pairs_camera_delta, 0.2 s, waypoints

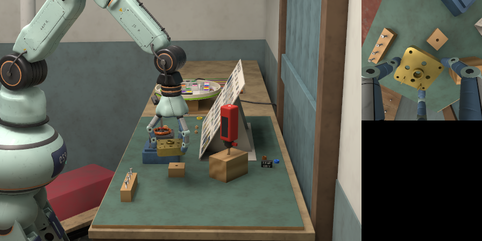R -22 67 1649, 3 96 29, 99 -6 9, 90, tips 0 -55 146, 45 26 147, -45 26 147. Base. Camera 693, -2 -96 -29

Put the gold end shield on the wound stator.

position x=-5 y=-16 z=+16 rotation rx=+0.7 ry=+9.1 rz=+2.8 grip=-14 thumb thumb_x=+0 thumb_y=+21 thumb_z=-3 index index_x=-31 index_y=-15 index_z=-7 middle middle_x=+31 middle_y=-15 middle_z=-7 | base forward=+0 left=+0 turn_left=+0.0
